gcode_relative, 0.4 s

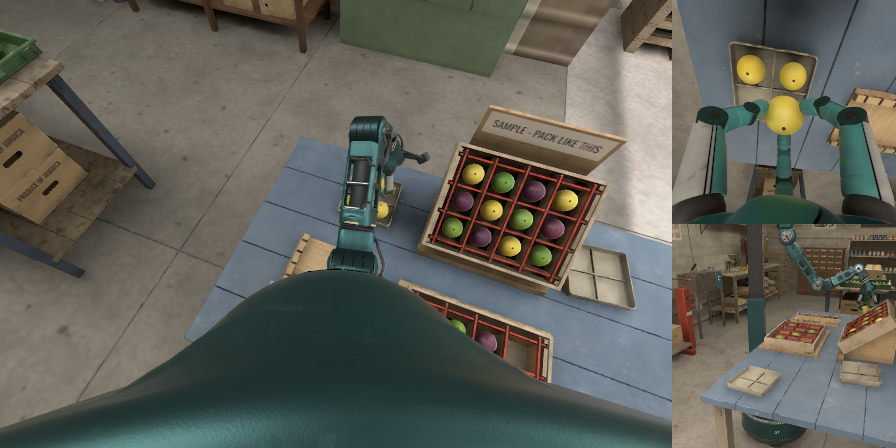R 569 -117 139, 1 0 -100, -74 68 -1, 42, tips 0 -29 151, 25 15 151, -25 15 151. Base. Camera 95 -1 799, 47 -1 -88, -1 -100 0

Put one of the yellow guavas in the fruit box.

G91 G1 X-107.3 Y-35.6 Z-0.1 A-0.1 B0.1 C-17.3 S26.8
